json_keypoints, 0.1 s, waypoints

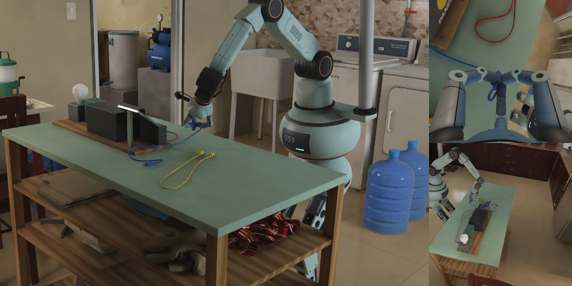R 470 -136 74, -22 -61 -76, -96 1 28, 9, tips 0 -14 132, 8 5 130, -11 8 132. Base. Camera 1652 1353 565, -63 -73 -28, -76 65 3
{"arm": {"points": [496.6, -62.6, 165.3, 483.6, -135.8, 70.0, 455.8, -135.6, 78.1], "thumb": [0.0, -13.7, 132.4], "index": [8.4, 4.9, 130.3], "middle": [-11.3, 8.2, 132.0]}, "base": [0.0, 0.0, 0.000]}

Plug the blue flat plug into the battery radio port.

{"arm": {"points": [473.9, -102.5, 186.3, 484.9, -176.6, 92.0, 466.9, -183.4, 97.4], "thumb": [0.0, -9.2, 130.4], "index": [6.4, 4.0, 129.3], "middle": [-6.8, 3.7, 129.0]}, "base": [0.0, -0.4, 0.000]}
